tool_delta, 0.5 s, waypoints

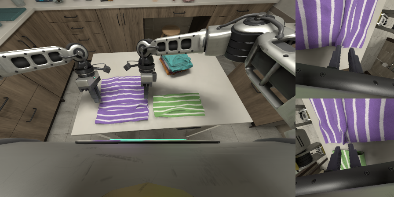R -9 426 248, -2 89 -46, -5 46 89, 19. L -245 426 226, 7 89 -45, 6 -46 -89, 19. Base. Head 0 62. Camera 1332, 0 88 47, 100 0 0

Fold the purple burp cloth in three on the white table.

R513469508458495499496 L515529507542495501497 B500500500
